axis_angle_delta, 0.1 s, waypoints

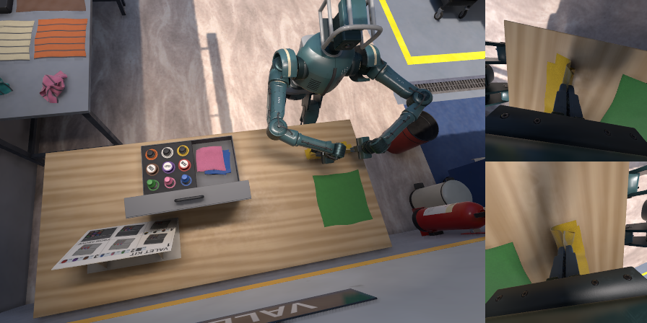R 428 -33 77, -28 0 -96, -96 0 28, 2. L 429 173 78, -28 0 -96, 96 0 -28, 2. Base. Camera 797 -637 1287, -30 14 -94, 16 98 10

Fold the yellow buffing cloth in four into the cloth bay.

right position: 2.1 0.0 -2.2; rotation: 0.00 1.00 0.00 1.7; gripper: 0.3
left position: 2.2 0.0 -2.2; rotation: 0.12 0.99 0.01 1.6; gripper: 0.2
base: 0.0 0.0 0.0
